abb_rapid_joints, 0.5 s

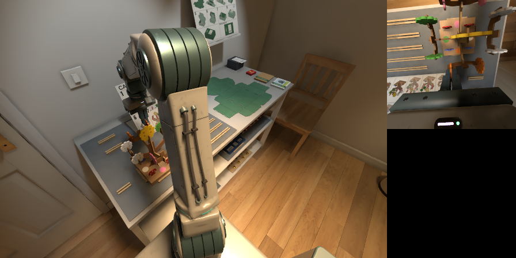R joints 32 16 19 103 -6 62 -11, 504 -129 217, -1 0 -100, -1 100 0, 3. Torso joints 509. Base. Camera -18 93 684, 51 -50 -70, -70 -71 0
MoveAbsJ [31.8,16.2,18.8,103.2,-5.8,61.9,-11.4], vmax, fine, tool0;
g_MoveTo 3.2;
Set_torso [509.1];
Set_base [0.0,0.0,0.0];

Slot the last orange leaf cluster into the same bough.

MoveAbsJ [31.8,17.1,18.5,104.1,-6.1,60.1,-11.3], vmax, fine, tool0;
g_MoveTo 0.2;
